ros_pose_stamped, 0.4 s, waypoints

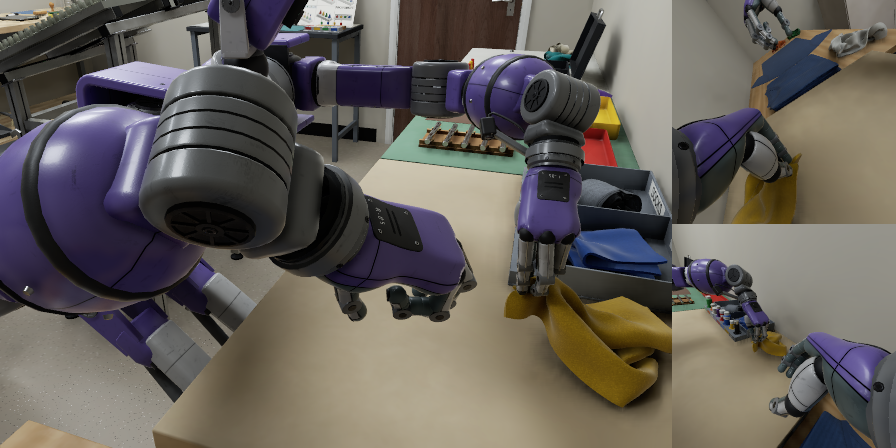R 464 -418 203, -14 41 -90, 86 50 9, 40, tips 15 19 125, 24 74 125, 6 74 125, -10 40 66. L 573 -177 98, 0 -4 -100, -8 100 -4, 0, tips 11 -35 125, 17 -50 125, 2 -51 124, -10 -43 56. Base. Camera 544 -778 455, -30 84 -45, 94 33 0
right_pose: {position: {x: 0.4645, y: -0.4178, z: 0.2029}, orientation: {x: -0.481, y: -0.849, z: -0.145, w: 0.166}}
right_gripper: {position: 0.0404}
right_thumb: {thumb_x: 0.0150, thumb_y: 0.0190, thumb_z: 0.1247}
right_index: {index_x: 0.0239, index_y: 0.0744, index_z: 0.1255}
right_middle: {middle_x: 0.0062, middle_y: 0.0744, middle_z: 0.1251}
right_ring: {ring_x: -0.0098, ring_y: 0.0400, ring_z: 0.0659}
left_pose: {position: {x: 0.5726, y: -0.1769, z: 0.0983}, orientation: {x: 0.039, y: -0.999, z: 0.019, w: 0.001}}
left_gripper: {position: 0.0003}
left_thumb: {thumb_x: 0.0112, thumb_y: -0.0350, thumb_z: 0.1248}
left_index: {index_x: 0.0175, index_y: -0.0498, index_z: 0.1249}
left_middle: {middle_x: 0.0015, middle_y: -0.0508, middle_z: 0.1242}
left_ring: {ring_x: -0.0099, ring_y: -0.0429, ring_z: 0.0557}
base: {forward: 0.0000, left: 0.0000, turn_left: 0.000}

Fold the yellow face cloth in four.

right_pose: {position: {x: 0.4647, y: -0.4178, z: 0.2028}, orientation: {x: -0.479, y: -0.851, z: -0.142, w: 0.163}}
right_gripper: {position: 0.0408}
right_thumb: {thumb_x: 0.0151, thumb_y: 0.0191, thumb_z: 0.1247}
right_index: {index_x: 0.0239, index_y: 0.0743, index_z: 0.1255}
right_middle: {middle_x: 0.0063, middle_y: 0.0750, middle_z: 0.1252}
right_ring: {ring_x: -0.0098, ring_y: 0.0400, ring_z: 0.0660}
left_pose: {position: {x: 0.5698, y: -0.1767, z: 0.1079}, orientation: {x: 0.051, y: -0.998, z: 0.026, w: 0.001}}
left_gripper: {position: 0.0000}
left_thumb: {thumb_x: 0.0181, thumb_y: -0.0663, thumb_z: 0.1114}
left_index: {index_x: 0.0196, index_y: -0.0375, index_z: 0.1195}
left_middle: {middle_x: 0.0054, middle_y: -0.0390, middle_z: 0.1177}
left_ring: {ring_x: -0.0099, ring_y: -0.0421, ring_z: 0.0564}
base: {forward: -0.0001, left: -0.0003, turn_left: 0.000}
